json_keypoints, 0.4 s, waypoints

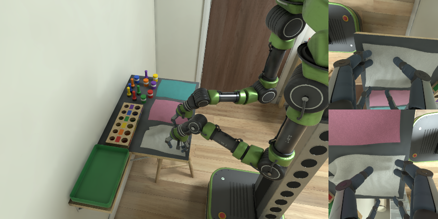R 468 -78 37, 8 9 -99, -100 2 -8, 47, tips 0 -31 146, 12 34 147, -12 31 147. L 472 66 37, 8 -9 -99, 100 0 8, 46, tips 0 31 146, 12 -34 147, -12 -30 147. Base. Camera 390 842 1045, 14 -71 -69, -98 -19 0
{"right": {"points": [458.8, -88.8, 156.2, 501.4, -78.2, 39.7, 434.9, -77.0, 34.5], "thumb": [0.0, -31.4, 145.6], "index": [11.5, 33.9, 147.3], "middle": [-11.5, 30.8, 147.1]}, "left": {"points": [462.9, 77.6, 156.2, 505.3, 66.3, 39.8, 439.3, 66.3, 34.5], "thumb": [0.0, 31.3, 145.8], "index": [11.5, -33.6, 147.2], "middle": [-11.5, -30.5, 146.6]}, "base": [0.0, 0.0, 0.000]}

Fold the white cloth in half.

{"right": {"points": [538.1, -84.9, 153.3, 571.0, -85.6, 33.4, 505.3, -84.0, 33.3], "thumb": [0.0, -31.7, 145.6], "index": [11.5, 30.5, 147.1]}, "left": {"points": [540.7, 61.5, 152.9, 573.4, 60.4, 32.9, 508.1, 61.4, 32.9], "thumb": [0.0, 31.6, 145.9], "index": [11.5, -31.0, 146.5], "middle": [-11.5, -30.4, 147.0]}, "base": [0.1, 0.1, 0.000]}
